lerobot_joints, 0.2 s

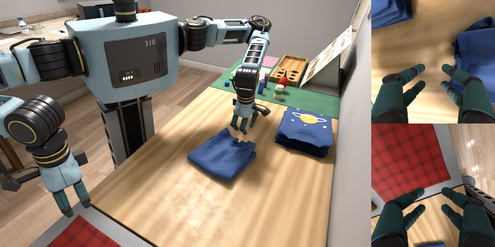R joints 107 81 -107 129 -88 88 44, 366 -297 141, 0 0 -100, -100 -6 0, 30, tips 18 -23 131, 19 23 131, -19 24 131, -19 -23 131. L joints 85 84 -105 139 -110 88 -20, 301 320 55, -5 20 -98, 23 -95 -21, 29, tips 18 23 131, 19 -22 131, -19 -23 131, -19 23 131. Torso joints 690. Base. Camera 771 -265 584, -68 45 -58, 55 83 0
{"right_j1.pos": 106.9, "right_j2.pos": 81.2, "right_j3.pos": -106.9, "right_j4.pos": 129.1, "right_j5.pos": -87.9, "right_j6.pos": 88.1, "right_j7.pos": 43.8, "right_grip.pos": 27, "right_thumb_x.pos": 18.2, "right_thumb_y.pos": -23.2, "right_thumb_z.pos": 131.5, "right_index_x.pos": 18.6, "right_index_y.pos": 22.7, "right_index_z.pos": 130.8, "right_middle_x.pos": -18.6, "right_middle_y.pos": 23.6, "right_middle_z.pos": 130.9, "right_ring_x.pos": -18.6, "right_ring_y.pos": -23.5, "right_ring_z.pos": 130.9, "left_j1.pos": 85.1, "left_j2.pos": 84.2, "left_j3.pos": -105.3, "left_j4.pos": 138.6, "left_j5.pos": -109.7, "left_j6.pos": 88.4, "left_j7.pos": -19.7, "left_grip.pos": 26, "left_thumb_x.pos": 18.4, "left_thumb_y.pos": 23.0, "left_thumb_z.pos": 130.8, "left_index_x.pos": 18.6, "left_index_y.pos": -22.3, "left_index_z.pos": 130.6, "left_middle_x.pos": -18.6, "left_middle_y.pos": -22.7, "left_middle_z.pos": 131.0, "left_ring_x.pos": -18.6, "left_ring_y.pos": 22.8, "left_ring_z.pos": 130.8, "t1.pos": 689.7, "forward.pos": 0.0, "left.pos": 0.0, "turn_left.pos": 0.0}

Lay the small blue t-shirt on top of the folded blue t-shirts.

{"right_j1.pos": 106.9, "right_j2.pos": 81.2, "right_j3.pos": -106.9, "right_j4.pos": 129.1, "right_j5.pos": -87.9, "right_j6.pos": 88.1, "right_j7.pos": 43.8, "right_grip.pos": 27, "right_thumb_x.pos": 18.2, "right_thumb_y.pos": -23.2, "right_thumb_z.pos": 131.5, "right_index_x.pos": 18.6, "right_index_y.pos": 23.5, "right_index_z.pos": 131.1, "right_middle_x.pos": -18.6, "right_middle_y.pos": 24.0, "right_middle_z.pos": 131.1, "right_ring_x.pos": -18.6, "right_ring_y.pos": -24.2, "right_ring_z.pos": 131.0, "left_j1.pos": 86.7, "left_j2.pos": 86.2, "left_j3.pos": -103.2, "left_j4.pos": 139.4, "left_j5.pos": -106.2, "left_j6.pos": 88.7, "left_j7.pos": -21.7, "left_grip.pos": 26, "left_thumb_x.pos": 18.4, "left_thumb_y.pos": 23.2, "left_thumb_z.pos": 130.8, "left_index_x.pos": 18.6, "left_index_y.pos": -22.6, "left_index_z.pos": 130.7, "left_middle_x.pos": -18.6, "left_middle_y.pos": -23.5, "left_middle_z.pos": 130.8, "left_ring_x.pos": -18.6, "left_ring_y.pos": 22.8, "left_ring_z.pos": 130.5, "t1.pos": 689.7, "forward.pos": 0.0, "left.pos": 0.1, "turn_left.pos": 0.0}
